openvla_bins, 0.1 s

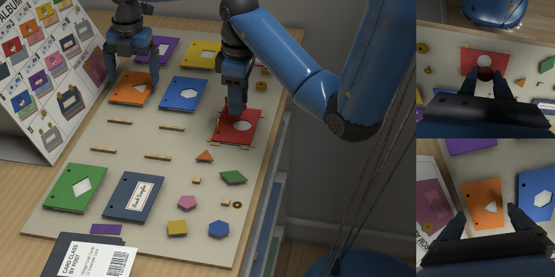R -174 -145 1617, 3 79 61, 97 13 -20, 94. L 64 -75 1474, 2 79 61, -27 59 -76, 37. Base. Camera 918, -2 -79 -61

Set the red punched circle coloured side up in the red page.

128 128 128 128 128 128 255 129 135 134 128 128 128 93 128 128 128
